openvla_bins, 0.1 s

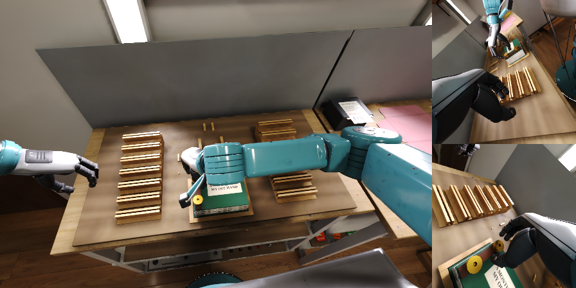R -55 91 545, 0 62 79, -54 -66 52, 44, tips 15 17 124, 24 76 125, 6 77 125. L -331 99 479, 0 62 79, -89 36 -28, 33, tips 15 -23 124, 24 -71 125, 7 -70 126. Base. Head -12 52. Camera 1383, 0 -62 -79

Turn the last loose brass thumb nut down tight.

137 124 124 128 123 122 118 128 128 128 128 128 128 128 128 128 128 128 128 128 128 128 87 128 128 128 128 128 128 128 128 128 128 128 128 128 128
